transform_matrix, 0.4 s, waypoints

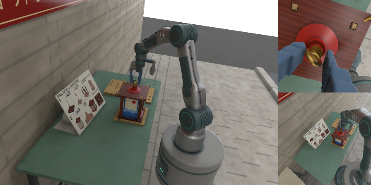R 200 -508 283, 0 0 -100, -91 41 0, 34. Base. Camera 580 738 985, -26 -82 -51, -96 24 11
matrix: -0.409 -0.912 0.002 0.200 -0.912 0.409 0.003 -0.508 -0.003 0.000 -1.000 0.283; gripper: 0.034
base: 0.000 0.000 0.000

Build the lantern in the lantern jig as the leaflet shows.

matrix: 0.082 -0.997 -0.003 0.214 -0.997 -0.082 -0.001 -0.516 0.001 0.003 -1.000 0.283; gripper: 0.000
